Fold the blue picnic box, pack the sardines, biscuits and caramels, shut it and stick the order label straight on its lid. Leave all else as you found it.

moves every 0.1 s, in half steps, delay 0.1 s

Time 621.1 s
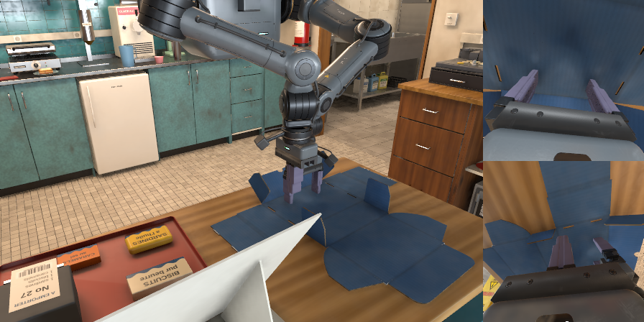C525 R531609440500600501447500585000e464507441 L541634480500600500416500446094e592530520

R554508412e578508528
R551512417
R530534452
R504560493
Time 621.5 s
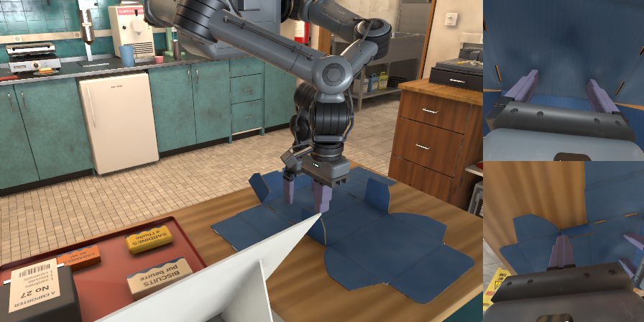C525 R543610420500600501447499585000e481509448 L541634480500600500416500446094e591530520

R493572510
R493568510
R491540513
R486514523498500499500
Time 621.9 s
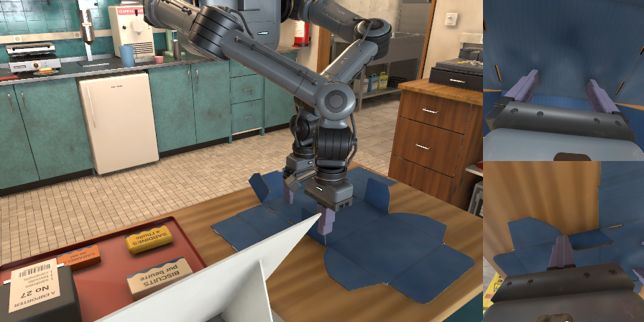C525 R544623419501600500447500585000e485519451 L541634480500600500416500446094e591530520

R480494533493500498500
R475480542491500496500
R470474548490498493500
R468474550487498491500
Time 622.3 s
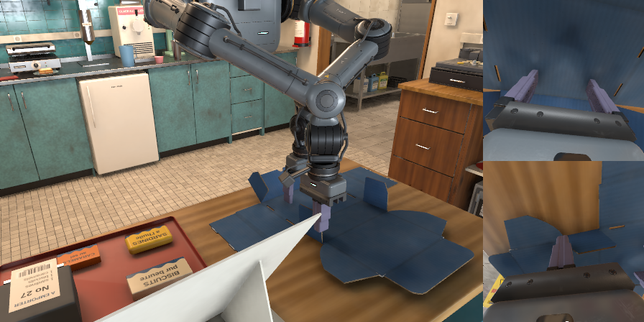C525 R541621422504600493448508585000e477515446 L541634480500600500415500447094e592530520

R470476550485498492500e445472480
R469482552487500491500
R468490555487500491500
R466498557487498491500
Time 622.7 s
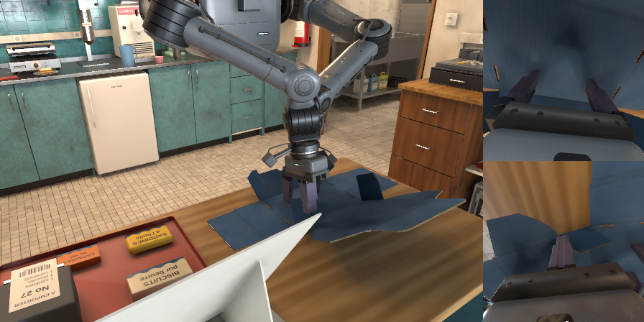C525 R536614430512597480449524583000e463509441 L541634480500600500415500447093e592530520

R466506557488498493500
R466516555490498493500
R467524551490498494500
R467530547490498494500 L504508505500500500460
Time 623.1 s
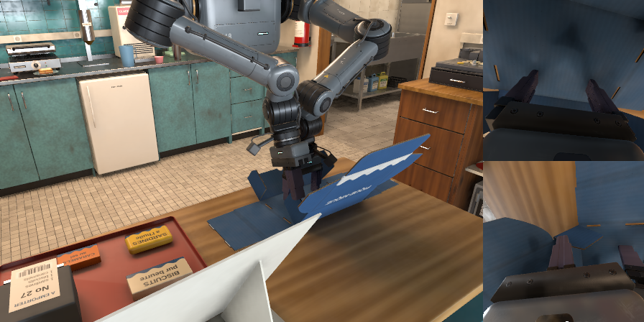C525 R531611440521592468451538579000e456509440 L541634480500600500415500447093e592530520

R477528529493500498500e502512501 L505474511500500500460
Re507508502 L510434520498500499460
R498518499 L515416523493500496500
L518426526487500491500
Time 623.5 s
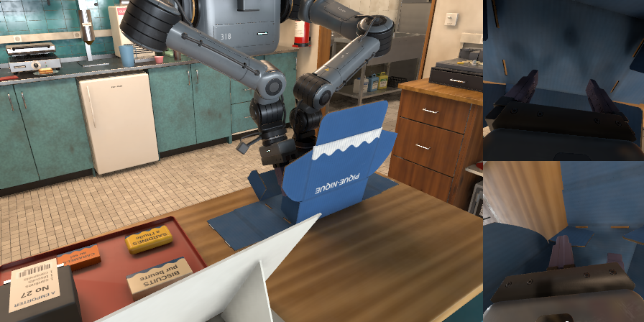C525 R527613446524590463453544576000e455510440 L541627482500600499415500447094e595526521

L520444534480500487460e527444507
L525454537474500482472e519438501
L527460536472500481500e508450498
L527462536472500481500e493448490
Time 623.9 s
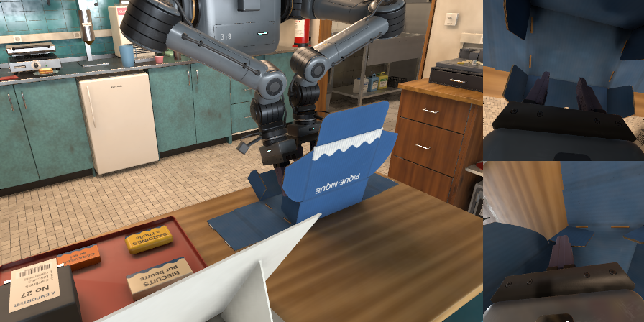C525 R527613446524590463453544577000e455511440 L546614489510598484415500447053e601514523

L530470539472500481500e479446479
L535476542472500481500e462448469
L542490546472498481500e446468463
L548502545472498481500e440502463
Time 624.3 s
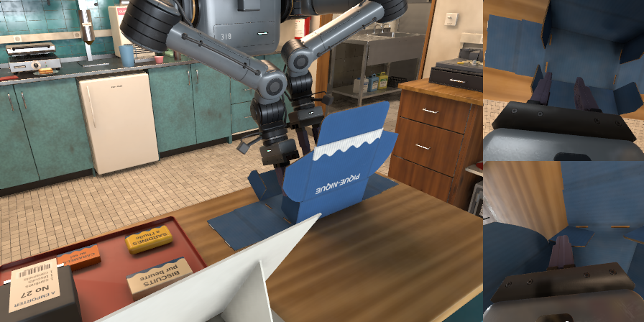C525 R527613446524590464453544577000e455511440 L554606498525588460415500447045e594502517

L544526529477500486500e453534474
L537552506482500488500
L532576487489500491500
L521580478495500495500
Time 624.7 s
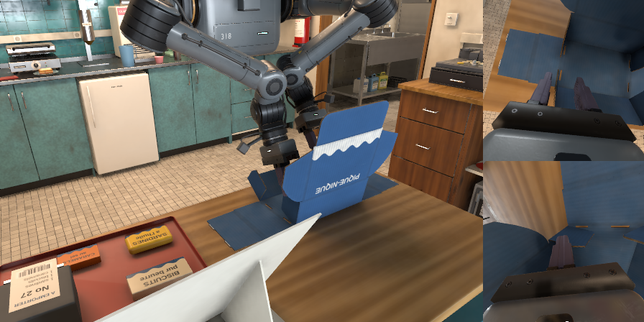C525 R527613446524590464453544577000e455511440 L562612503533579448415500447045e588509513

L514552484e519534515
R495518497 L505518495e516514512
L500502500500500500500e509504504
hold
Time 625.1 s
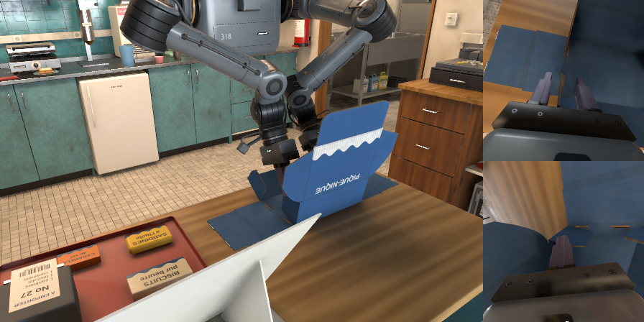C525 R527613446524590464453544577000e454511440 L565623500534577446415500447045e590517516

hold
hold
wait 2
L499502502
hold
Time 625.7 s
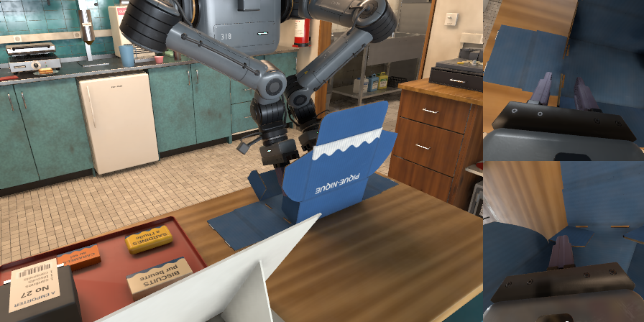C525 R527613446524590464453544577000e454511440 L565623500535577446415500447045e591517516

L501500502
hold
hold
L509510487500502500500e519494509
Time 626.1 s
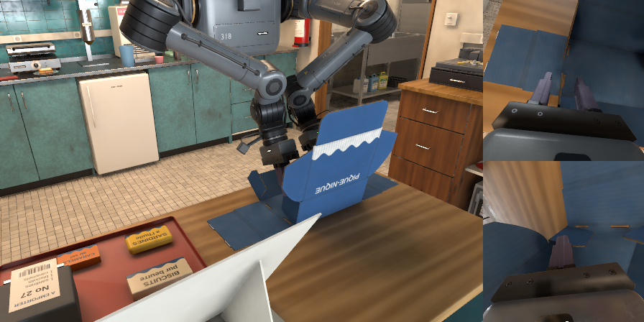C525 R527613446524590464453544577000e454511440 L565623500535576446415500447045e591517516

L519518472502502501500e537484521
L524516468507502504500e542470524
L520512469513502509500e542462525
R495518497 L522518467513500509500e538478525
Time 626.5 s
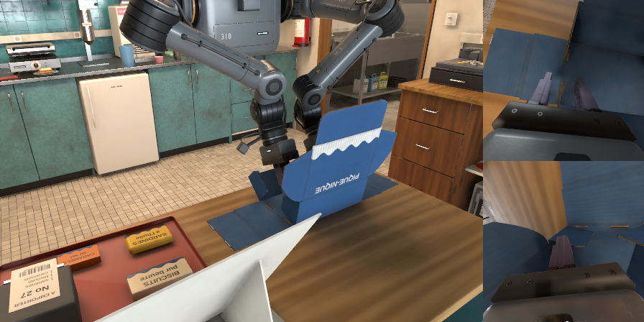C525 R527613447524590464453543577000e454511440 L568625495532580449415500448045e597513519

R494518500 L522522467513500509500e535496530
R491518505 L519526470513502509500e536508531
R489520505 L519526470508502506500e528518527
R492518502 L517526472503500503500e524530525
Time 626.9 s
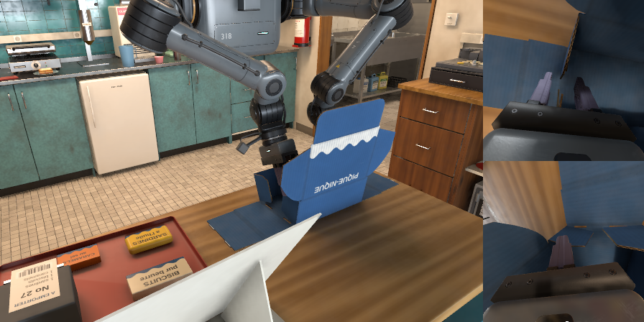C525 R526614447524590464453544577000e454511440 L573628488525587459415500448045e605509526

L518526476501500502460e517536524
L511522487498500499460e508528512
L503518497495500497460e498516501
L499514504e496514501
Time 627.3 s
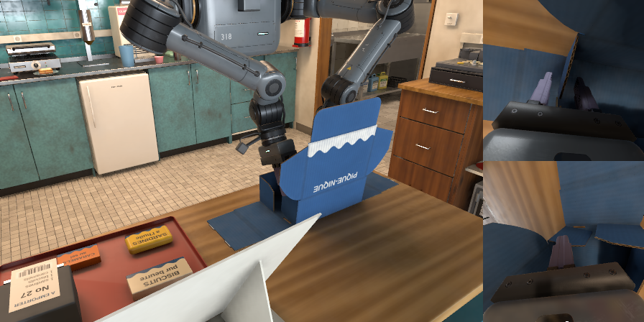C525 R526614448524590464453543577000e454511440 L576630483523590462415500448045e610513530

L500512506495500495500
L498512507495500495464
hold
hold
